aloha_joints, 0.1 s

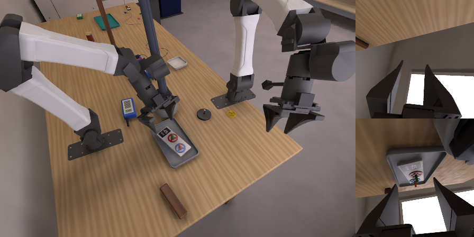R joints 93 -15 135 42 126 65, 116 -49 859, 57 27 -77, -38 92 4, 75. L joints 9 -21 120 48 77 -15, 328 230 950, 50 -31 -81, 48 87 -3, 47. Camera 489 -125 1363, -58 21 -78, 38 93 -3
[0.157, -0.371, 2.089, 0.830, 1.344, -0.269, 0.62, 1.616, -0.259, 2.353, 0.741, 2.193, 1.136, 1.00]

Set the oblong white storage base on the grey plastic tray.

[0.157, -0.371, 2.089, 0.830, 1.344, -0.269, 0.62, 1.624, -0.377, 2.325, 0.854, 2.188, 1.109, 1.00]
